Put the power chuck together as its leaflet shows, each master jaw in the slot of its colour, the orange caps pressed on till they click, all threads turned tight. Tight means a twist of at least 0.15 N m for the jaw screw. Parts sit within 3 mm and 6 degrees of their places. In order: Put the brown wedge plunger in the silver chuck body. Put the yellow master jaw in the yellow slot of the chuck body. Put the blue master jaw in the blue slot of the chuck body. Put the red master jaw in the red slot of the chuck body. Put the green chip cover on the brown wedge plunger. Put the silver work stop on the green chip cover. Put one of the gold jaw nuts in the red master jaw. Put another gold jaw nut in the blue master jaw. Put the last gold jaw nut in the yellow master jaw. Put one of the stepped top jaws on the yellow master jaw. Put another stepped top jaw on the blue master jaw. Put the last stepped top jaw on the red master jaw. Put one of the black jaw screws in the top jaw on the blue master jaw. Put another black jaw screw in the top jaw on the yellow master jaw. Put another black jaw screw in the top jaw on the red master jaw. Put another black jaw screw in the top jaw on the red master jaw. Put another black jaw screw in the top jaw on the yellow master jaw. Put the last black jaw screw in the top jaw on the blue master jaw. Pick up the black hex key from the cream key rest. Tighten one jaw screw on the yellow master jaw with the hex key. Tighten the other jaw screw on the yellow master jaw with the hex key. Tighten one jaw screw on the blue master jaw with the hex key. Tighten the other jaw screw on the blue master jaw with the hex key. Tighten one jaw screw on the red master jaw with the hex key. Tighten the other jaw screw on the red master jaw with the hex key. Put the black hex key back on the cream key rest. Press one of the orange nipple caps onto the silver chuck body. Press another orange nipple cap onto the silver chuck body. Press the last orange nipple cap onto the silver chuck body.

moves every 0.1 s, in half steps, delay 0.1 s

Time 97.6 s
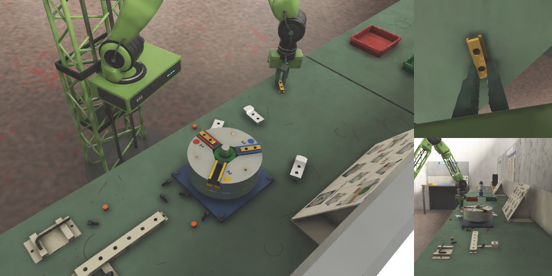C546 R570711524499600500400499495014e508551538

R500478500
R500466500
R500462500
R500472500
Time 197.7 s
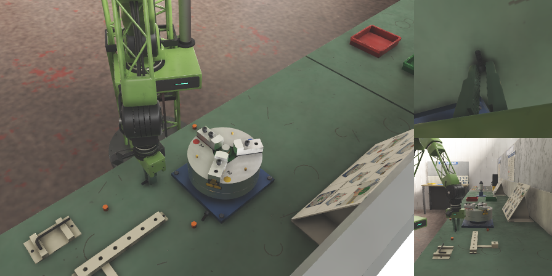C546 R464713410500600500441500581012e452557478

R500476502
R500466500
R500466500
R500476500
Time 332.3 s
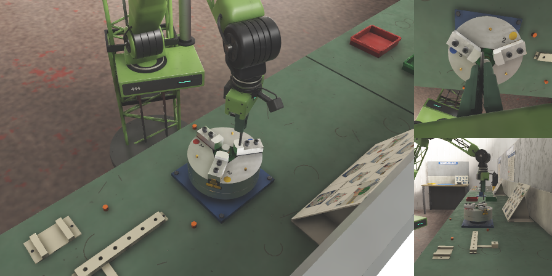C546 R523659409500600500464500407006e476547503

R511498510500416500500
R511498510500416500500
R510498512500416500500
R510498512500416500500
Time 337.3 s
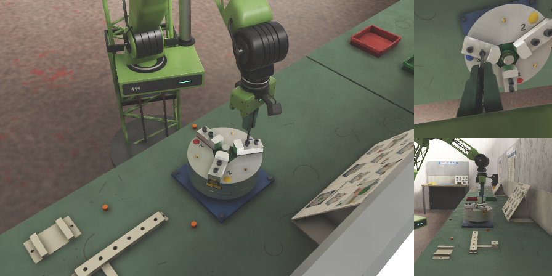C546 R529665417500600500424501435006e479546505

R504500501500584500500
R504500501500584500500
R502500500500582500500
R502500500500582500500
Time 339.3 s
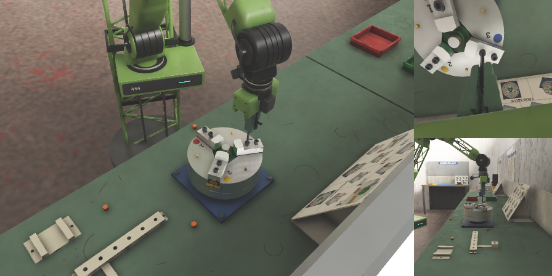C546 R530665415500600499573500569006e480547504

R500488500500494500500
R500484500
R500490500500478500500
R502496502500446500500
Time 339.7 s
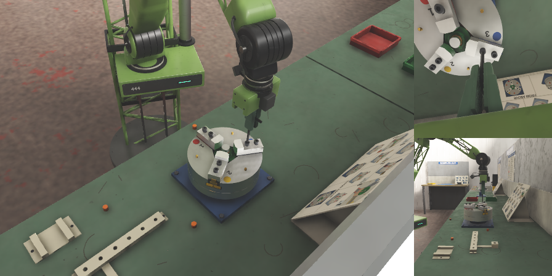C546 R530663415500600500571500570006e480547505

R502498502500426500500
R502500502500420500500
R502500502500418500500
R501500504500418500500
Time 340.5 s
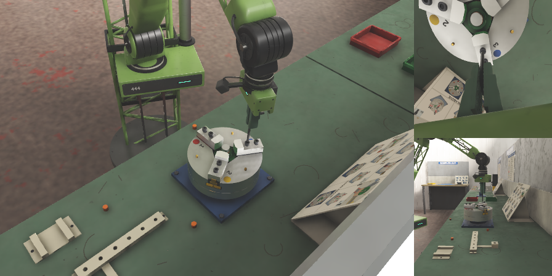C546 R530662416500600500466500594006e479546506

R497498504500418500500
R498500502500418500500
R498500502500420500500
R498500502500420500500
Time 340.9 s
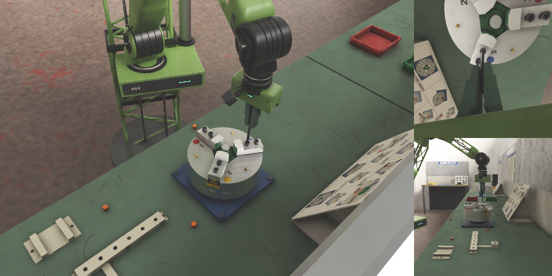C546 R530662416501600500418501557006e479546506

R498498502500418500500
R498500500500418502500
R498500500500418502500
R498500502500418500500
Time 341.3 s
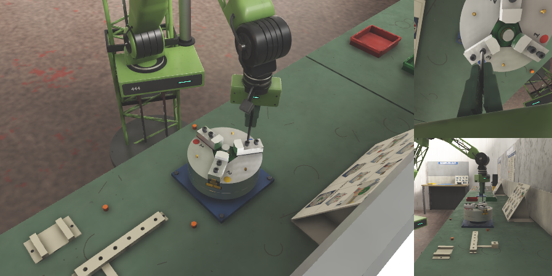C546 R530662417500600500400500501006e479546506

R496500501500420500500
R496500499500420500500
R498500498500418500500
R498500498500418500500
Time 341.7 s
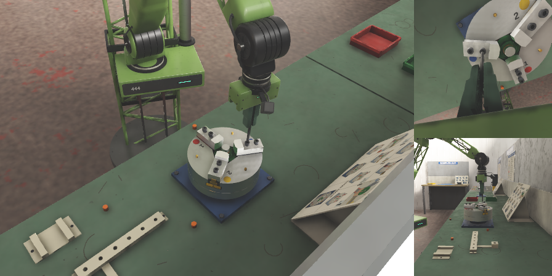C546 R529662417500600500417500444006e479546506

R498500498500420500500
R498500498500420500500
R498498498500418500500
R498500498500418500500
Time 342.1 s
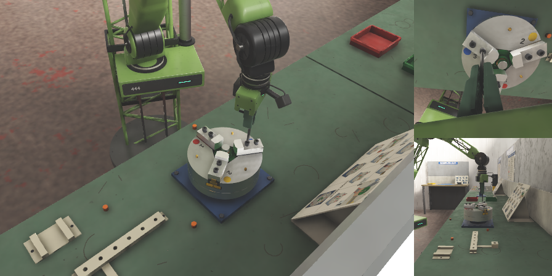C546 R529662416500600500464500407006e479546506

R498500498500418500500
R501500496500418500500
R501500496500420500500
R500500498500420500500
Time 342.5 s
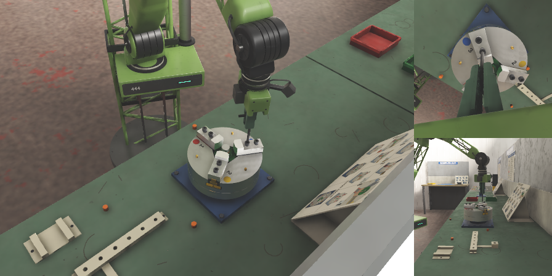C546 R529662416500600500524500403006e479546505

R500500498500418500500
R500500498500418500500
R502500498500420500500
R502500498500420500500
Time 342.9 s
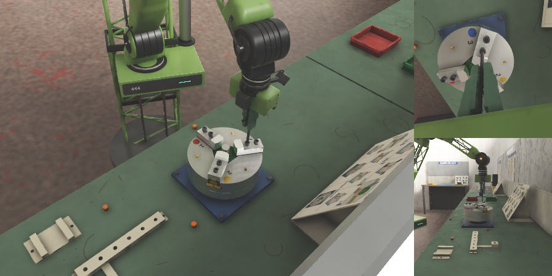C546 R529662415500600500575500434006e479546505

R502502498500426500500
R500506498500454500500
R500512500
R500512500
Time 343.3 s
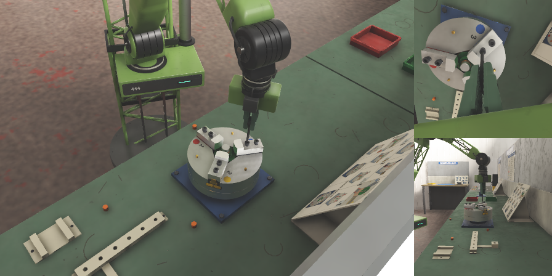C546 R529663415500600500596500471006e479547504

R500510500
R500506500
hold
hold
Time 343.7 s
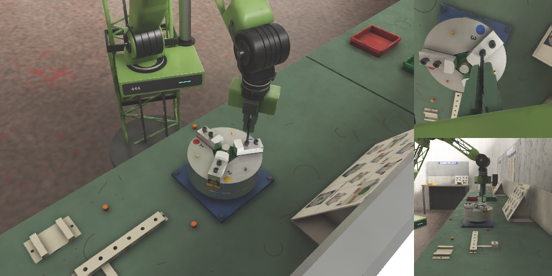C546 R529665415500600500596500471006e479547504

R500500500500532500500
R498500502500566500500
R498500502500580500500
R498500502500582500500
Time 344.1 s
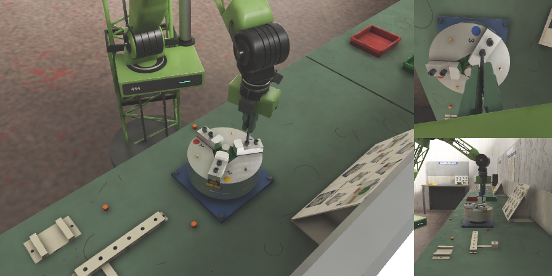C546 R529665415500600500582500443006e479547504

R500500502500580500500
R500500502500580500500
R500500502500580500500
R500500502500582500500
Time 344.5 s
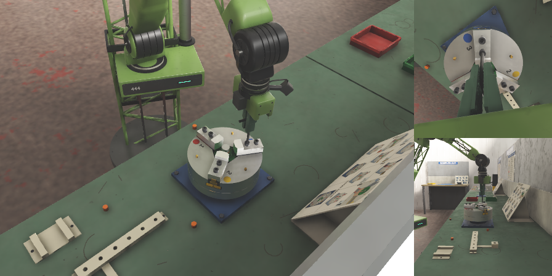C546 R528665415500600500535500407006e479547504

R501500504500582500500
R501500504500580500500
R502500502500580500500
R502500502500580500500
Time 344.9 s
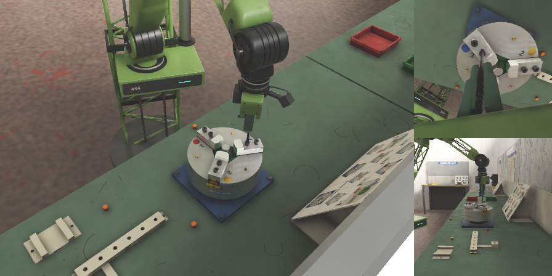C546 R528665416500600500476500403006e479546505

R502500502500580500500
R502500502500582500500
R502500500500582500500
R502500500500580500500
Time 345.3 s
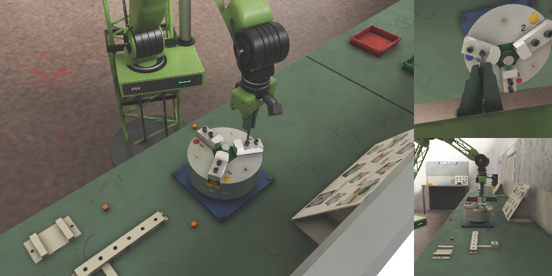C546 R529665417500600501425500434006e479546505

R504500501498580500500
R504500501498580500500
R504500501500582498500
R502500500500582498500
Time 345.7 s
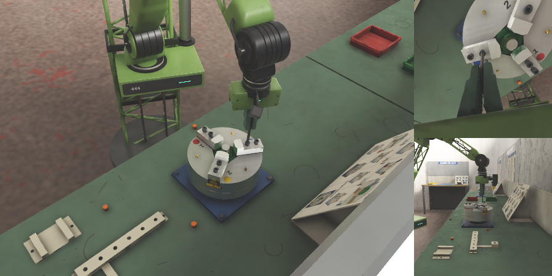C546 R529665417500600500401500487006e480546505

R502500498500580500500
R502500498500580500500
R502500498500580500500
R502500498498580500500
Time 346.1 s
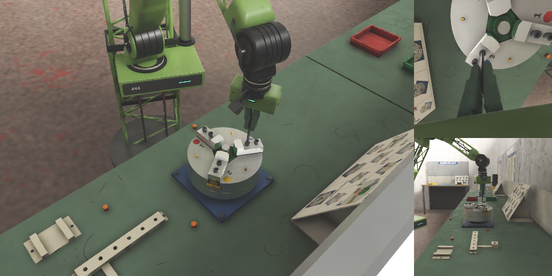C546 R530665417500600500411500546006e480547505

R503500496500582500500
R503500496500582500500
R501500496500580500500
R500500498498580500500
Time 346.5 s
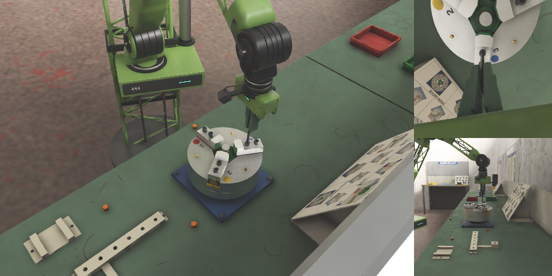C546 R530665416500600500453500588006e480547505

R501500496498582500500
R501500496500582500500
R501500496500580500500
R498500498498580500500
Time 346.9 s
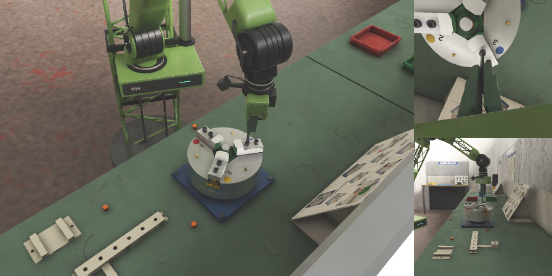C546 R530665416500600500512500599006e480547504

R498500498498580500500
R498500498500580500500
R498500498500578500500
R498496498500548500500
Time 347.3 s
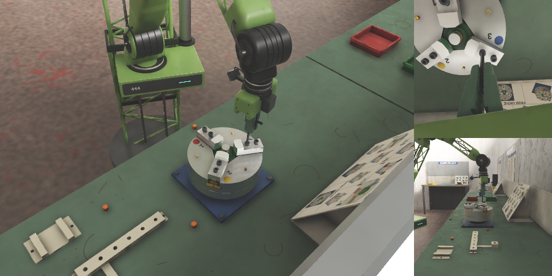C546 R530665415500600500565500576006e480547504

R500492500500510500500
R500488500500492500500
R500486500500492500500
R500492500500472500500
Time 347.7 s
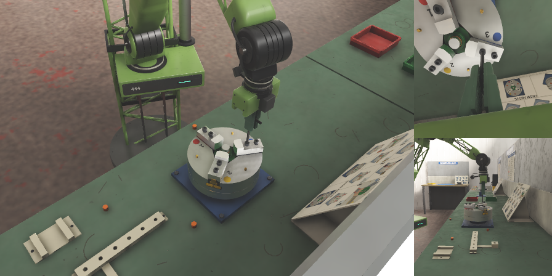C546 R530663415500600500573500569006e480547504

R502498502500442500500
R502498502500424500500
R502498502500418500500
R502500502500418500500
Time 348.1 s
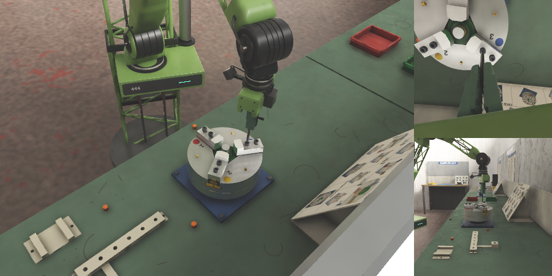C546 R530662415500600500537500593006e480547505

R501500504500420500500
R499500504500420500500
R500500502500418500500
R500500502500418500500
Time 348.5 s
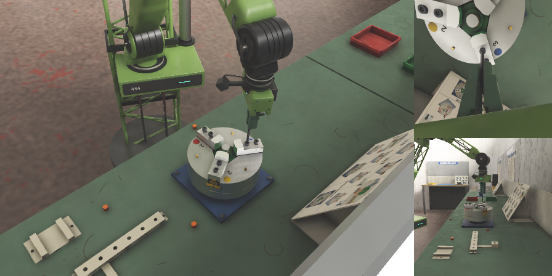C546 R530663416500600500478500597006e480546505

R500500502500420500500
R497500504500420500500
R498500502500418500500
R498500502500418500500
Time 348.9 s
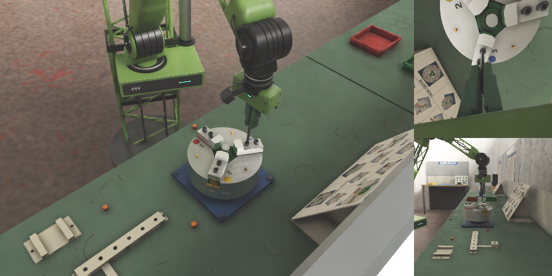C546 R530663416500600500426500567006e479546506

R498498502500418500500
R498500502500418500500
R498500500500420500500
R498500500500420500500
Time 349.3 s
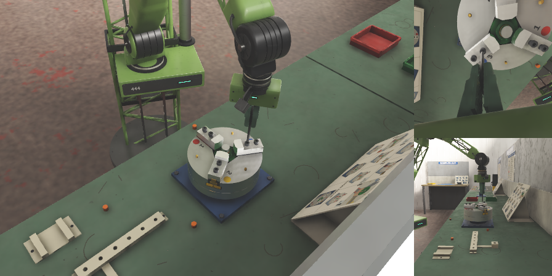C546 R530663417501600500401501513006e479546506

R498500500500418500500
R496500499500418500500
R496500499500418502500
R498498500500420502500
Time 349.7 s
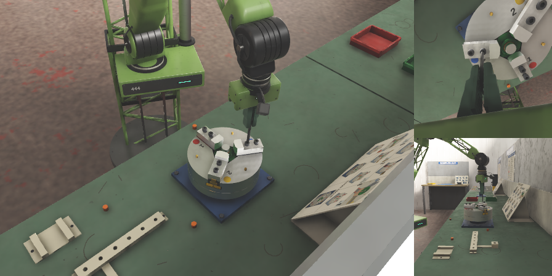C546 R529663417500600500411500454006e479546506

R498498500500420500500
R498500498500418500500
R498500498500418500500
R500500498500418500500
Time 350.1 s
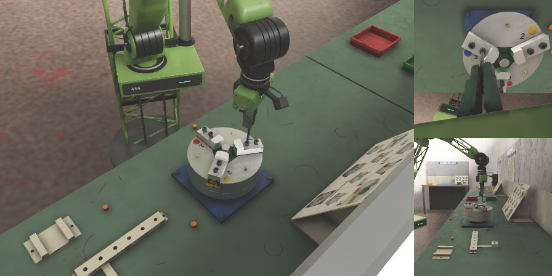C546 R529662416500600500453500412006e479546506

R498500498500420500500
R499500496500420500500
R501500496500418500500
R500500498500418500500
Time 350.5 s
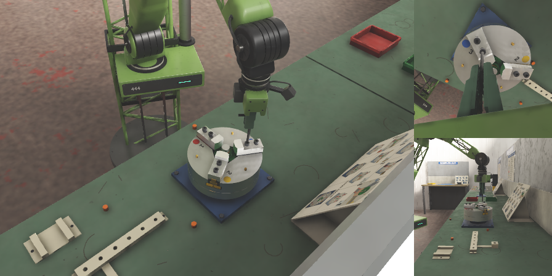C546 R528663416500600500512500401006e479546505

R500500498500418500500
R500500498500418500500
R500500498500420500500
R502500498500420500500
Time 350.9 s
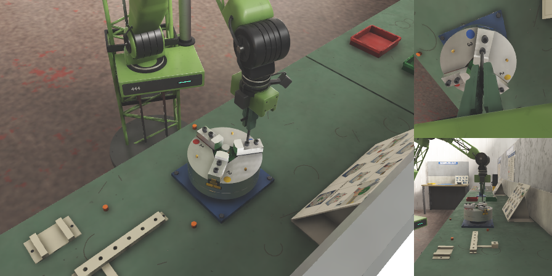C546 R529663415500600500567500425006e479546505

R502500498500418500500
R502502498500430500500
R500508500500462500500
R500514500
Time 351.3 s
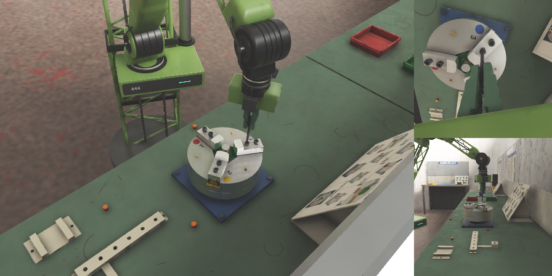C546 R529663415500600500595500470006e479546505

R500512500
R500508500
hold
hold
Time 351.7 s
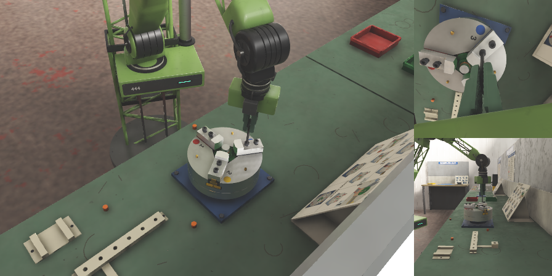C546 R529665415500600500596500471006e480547504

R500500500500534500500
R498500500500566500500
R498500502500580500500
R498500502500580500500
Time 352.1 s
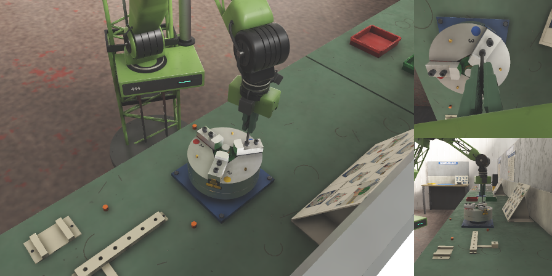C546 R529665415500600500582500443006e479547504

R500500502500580500500
R500500502500580500500
R500500502500580500500
R500500502500582500500
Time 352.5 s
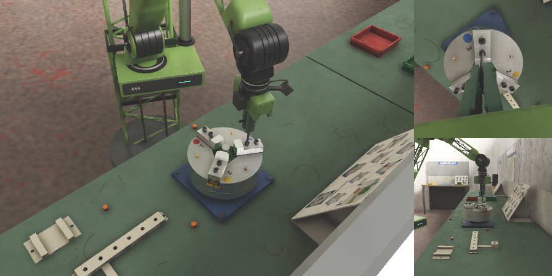C546 R528665415500600500535500406006e479547504

R499500504500582500500
R501500504500580500500
R502500502500580500500
R502500502500580500500
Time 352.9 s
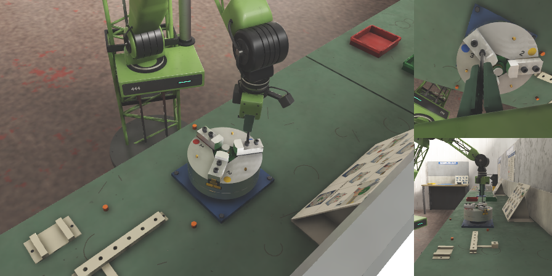C546 R528665416500600500476500403006e479547505

R502500502500580500500
R502500502500582500500
R502500502500582500500
R504500501498580498500
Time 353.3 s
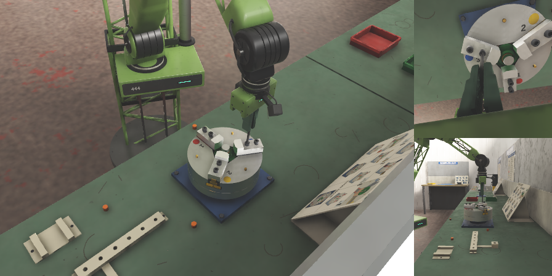C546 R529665417500600501425500434006e479547505

R504500501500580500500
R504500501500580500500
R502500500500580500500
R502500500500582498500
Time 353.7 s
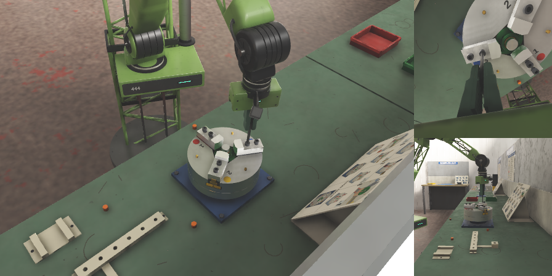C546 R529665417500600500401500487006e480547505

R502500498500582500500
R502500498500580500500
R502500498498580500500
R502500498498580500500
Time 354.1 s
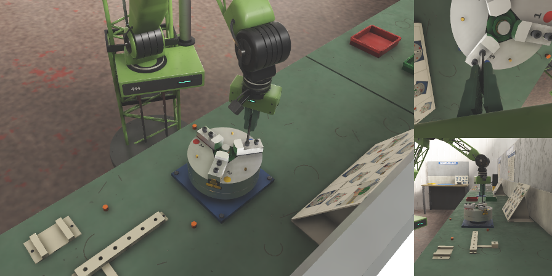C546 R530665417500600500411500546006e480547505

R503500496500580500500
R503500496500582500500
R503500496500582500500
R501500496498580500500
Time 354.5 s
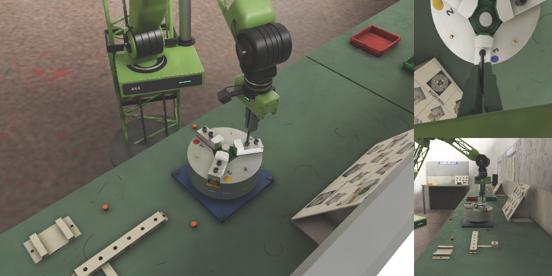C546 R530665416500600500453500588006e480547505

R501500496500580500500
R500500498500580500500
R500500498500580500500
R498500498498582500500
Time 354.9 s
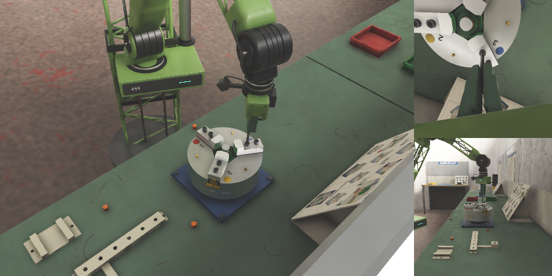C546 R530665416500600500511500599006e480547504

R499500496498582500500
R499500496500580500500
R498500498500578500500
R498496498500548500500
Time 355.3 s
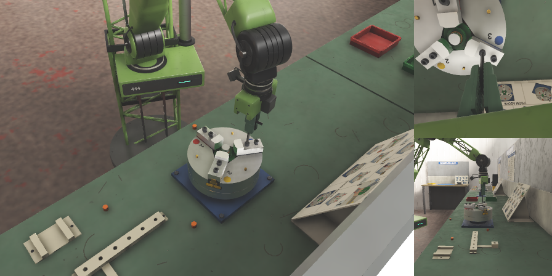C546 R530665415500600500565500576006e480547504

R500494500498508500500
R500490500500492500500
R500486502500492500500
R500490500500472500500
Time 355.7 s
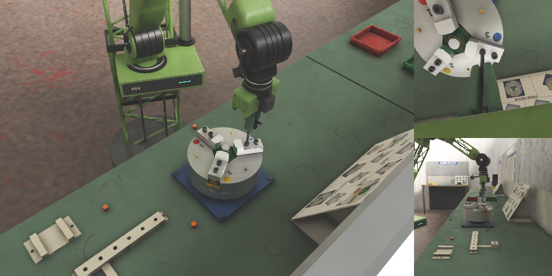C546 R530664415500600500573500569006e480547504

R502496502500442500500
R504498503500424500500
R502500502500418500500
R500500502500418500500
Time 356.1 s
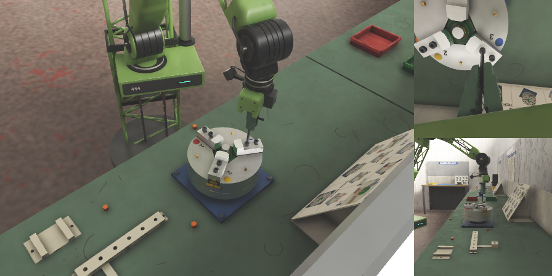C546 R530663415500600500537500593006e480547505

R500500502500420500500
R501498504500420500500
R501500504500418500500
R500500502500418500500
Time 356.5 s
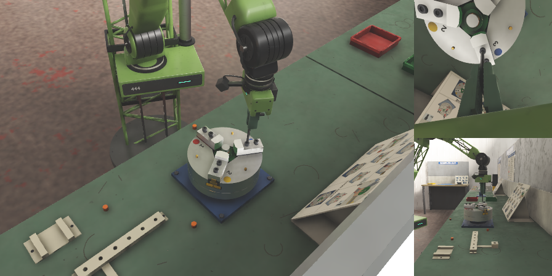C546 R530663416500600500477500597006e480546505

R498500502500420500500
R498500502500420500500
R498500502500418500500
R498500502500418500500
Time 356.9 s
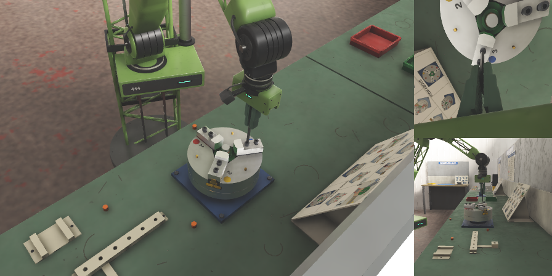C546 R530663416500600500426500567006e479546506

R498498502500418500500
R498498502500418500500
R498500502500420500500
R498500500500420500500
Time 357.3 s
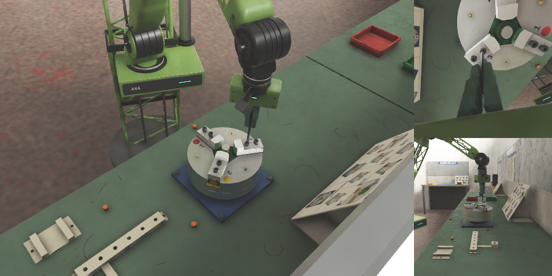C546 R530663417501600500401501513006e479546506

R498500500500418502500
R496500499500418502500
R498500500500418500500
R498500498500420500500
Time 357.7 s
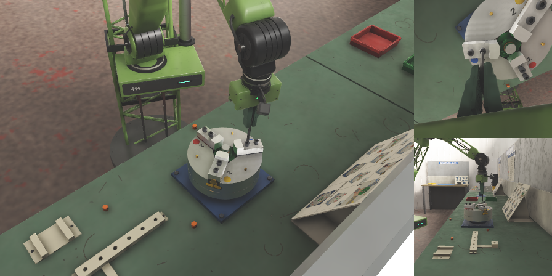C546 R529663417500600500411500454006e479546506

R498500498500420500500
R498500498500418500500
R498500498500418500500
R498500498500418500500
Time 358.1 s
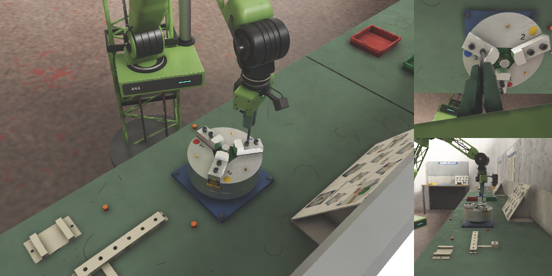C546 R529663416500600500454500411006e479546506

R498500498500420500500
R498500498500420500500
R500500498500418500500
R500500498500418500500
